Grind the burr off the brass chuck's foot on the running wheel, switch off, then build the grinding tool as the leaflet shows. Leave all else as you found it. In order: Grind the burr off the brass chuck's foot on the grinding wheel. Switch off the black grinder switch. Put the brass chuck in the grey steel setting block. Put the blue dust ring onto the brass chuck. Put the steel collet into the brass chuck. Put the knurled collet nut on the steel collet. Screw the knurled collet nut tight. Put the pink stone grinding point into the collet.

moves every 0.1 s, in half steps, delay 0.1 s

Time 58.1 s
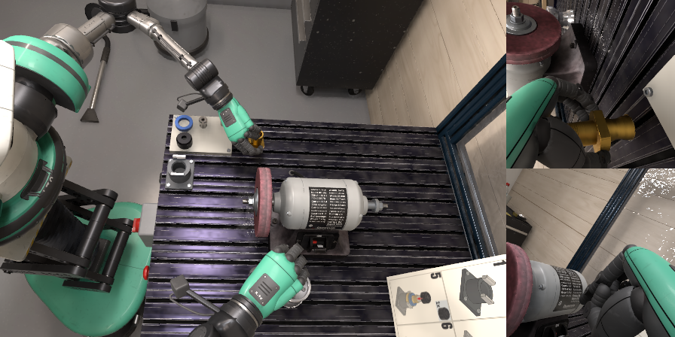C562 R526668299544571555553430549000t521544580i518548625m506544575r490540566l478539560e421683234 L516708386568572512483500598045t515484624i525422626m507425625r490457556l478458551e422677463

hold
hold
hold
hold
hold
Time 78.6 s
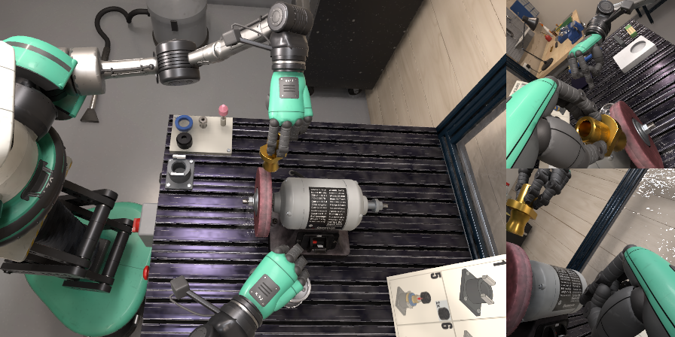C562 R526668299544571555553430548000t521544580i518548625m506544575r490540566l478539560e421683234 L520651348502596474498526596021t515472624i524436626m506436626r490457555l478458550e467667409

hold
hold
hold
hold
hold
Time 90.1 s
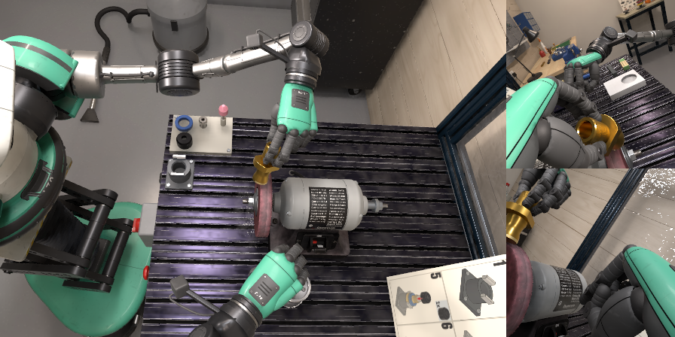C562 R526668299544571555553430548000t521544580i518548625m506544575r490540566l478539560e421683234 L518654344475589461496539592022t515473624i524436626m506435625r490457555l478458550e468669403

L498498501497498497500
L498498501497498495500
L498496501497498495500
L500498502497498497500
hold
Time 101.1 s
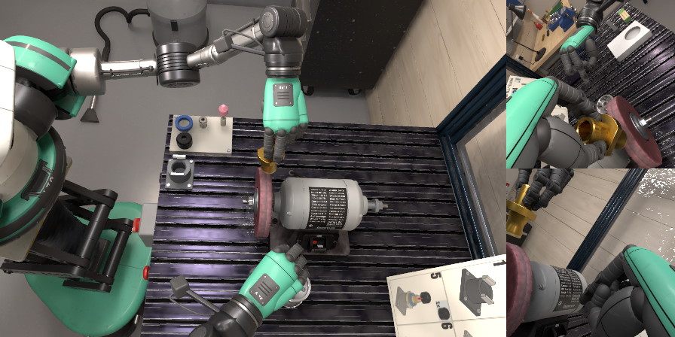C562 R526668299544571555553430549000t521544580i518548625m506544575r490540566l478539560e421683234 L519650347506598483498517599022t515472624i523435626m507435626r490457555l478458550e468666406

hold
hold
L498496500500500500500
hold
hold
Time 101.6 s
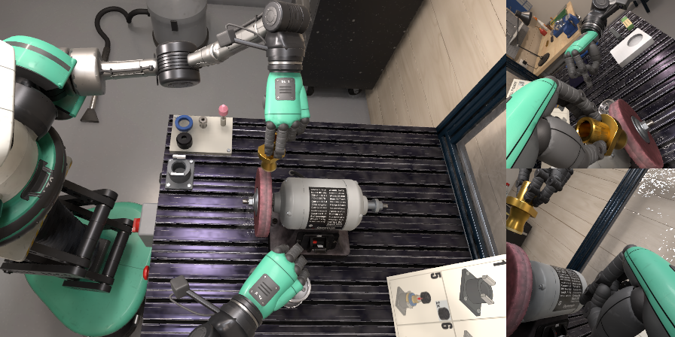C562 R526668299544571555553430548000t521544580i518548625m506544575r490540566l478539560e421683234 L519650347505598480499520598022t515472624i523435626m507435626r490457555l478458550e467666407

hold
hold
hold
hold
hold
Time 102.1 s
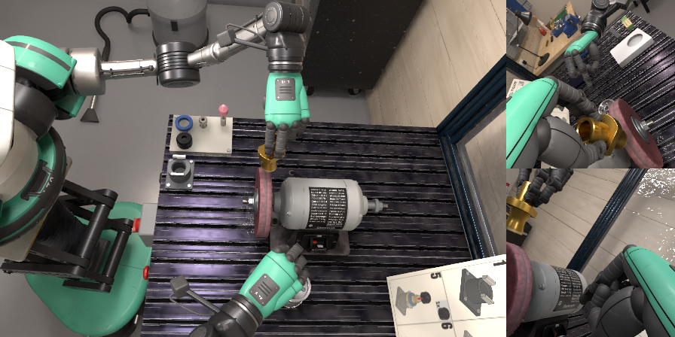C562 R526668299544571555553430548000t521544580i518548625m506544575r490540566l478539560e421683234 L519650347505598480499520598022t515472624i523435626m507435626r490457555l478458550e467666407

hold
hold
hold
hold
hold
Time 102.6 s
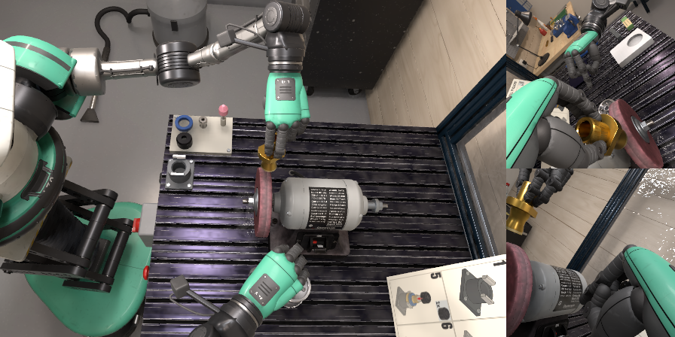C562 R526668299544571555553430548000t521544580i518548625m506544575r490540566l478539560e421683234 L519650347505598480499520598022t515472624i523435626m507435626r490457555l478458550e467666407

hold
hold
hold
hold
hold
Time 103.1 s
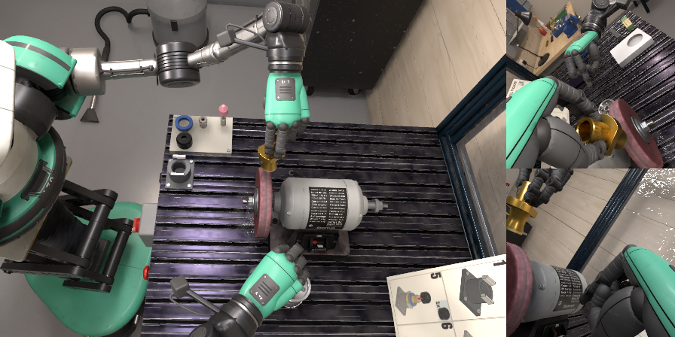C562 R526668299544571555553430548000t521544580i518548625m506544575r490540566l478539560e421683234 L519650347505598480499520598022t515472624i523435626m507435626r490457555l478458550e467666407

hold
L498494501
hold
hold
hold
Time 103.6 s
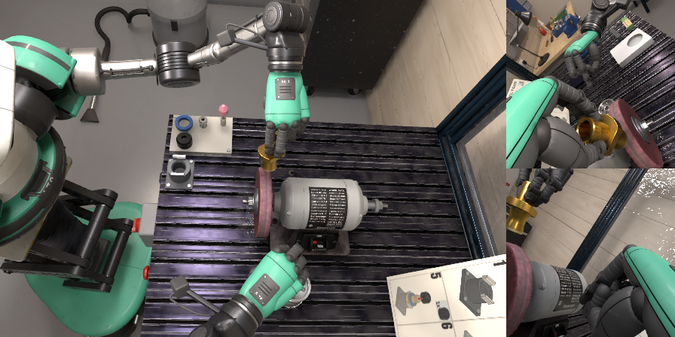C562 R526668299544571555553430548000t521544580i518548625m506544575r490540566l478539560e421683234 L519649348505598480499520598022t515472624i523435626m507435626r490457555l478458550e467666407

hold
hold
hold
hold
hold
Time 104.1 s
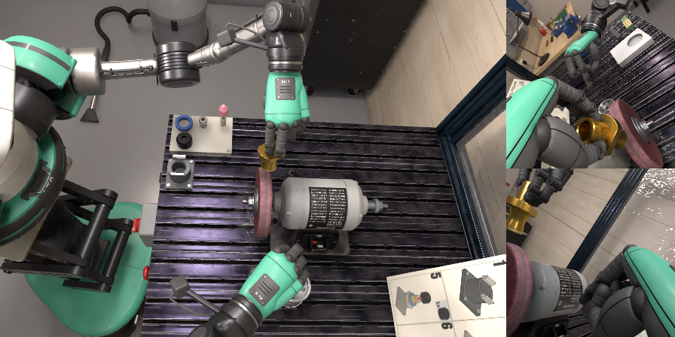C562 R526668299544571555553430548000t521544580i518548625m506544575r490540566l478539560e421683234 L519649348505598480499520598022t515472624i523435626m507435626r490457555l478458550e467666407

hold
hold
hold
hold
hold
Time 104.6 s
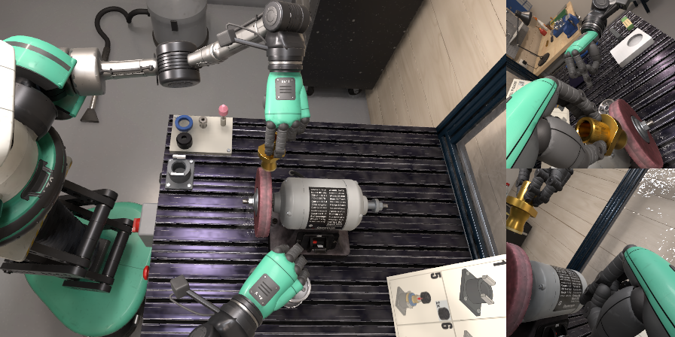C562 R526668299544571555553430548000t521544580i518548625m506544575r490540566l478539560e421683234 L519649348505598480499520598022t515472624i523435626m507435626r490457555l478458550e467666407

hold
hold
hold
R519516506500502502500 L475494509502506500500
R542534514499502506500 L450492519504514499500e494508527
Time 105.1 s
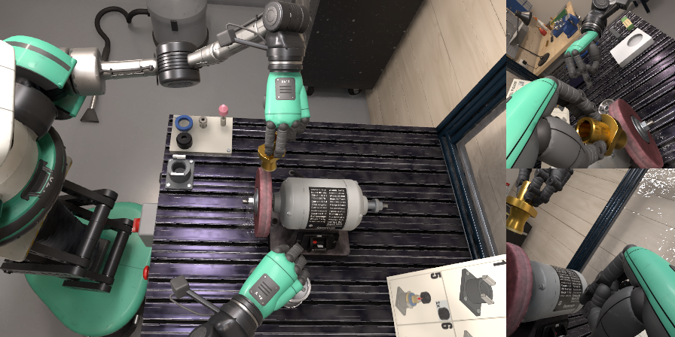C562 R526668299544571555553430548000t521544580i518548625m506544575r490540566l478539560e421683234 L519649348505598480499520598022t515472624i523435626m507435626r490457555l478458550e467666407

R565554521500504510500 L432496527507520497500t502475491m499513494e489506547
R577562524499506512500 L427502530509522498500e485502558
R584570526497506512500 L425512530508522500500e482502561
R582572525497506512500 L426520528508524500500e476504566
R561574522498506508500 L427528524508524500500e476508560
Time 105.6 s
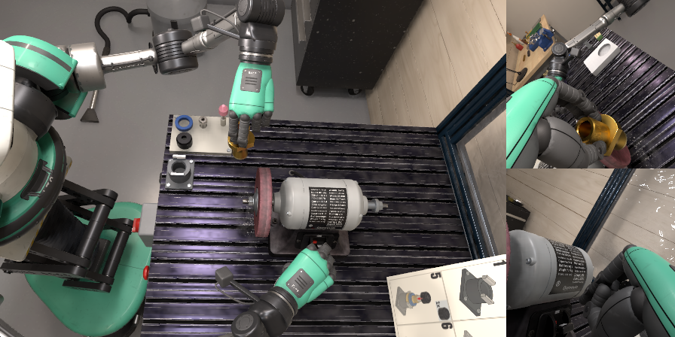C562 R544683304538575553561436547000t521544580i518548625m506544575r490540566l478539560e432684247 L502651354504599486516513598022t515472624i523436626m507435626r490457555l478458550e465668418

R533578518 L430536521508524502500e479518546
R512566509 L432542519508522502500
R503554503500502500500 L434546518508522500500
R500542500 L436548518508522500500e477526538
R498542502i499500500 L439550517508522500500e471514545
